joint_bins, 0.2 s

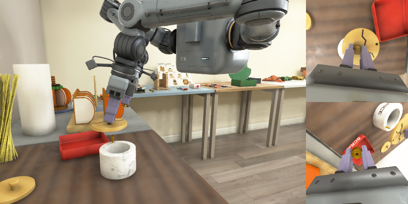R joints 120 23 -124 134 -49 -22 -132, 416 -56 159, 44 23 -87, 47 76 45, 27. L joints 96 33 -95 98 -72 -5 -59, 555 110 163, 25 -17 -95, -56 -83 0, 20. Torso joints 458. Base. Camera 775 629 324, -57 -79 -21, -81 58 0

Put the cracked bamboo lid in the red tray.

126 123 131 123 129 130 123 1 128 128 128 128 128 128 128 0 128 128 128 122
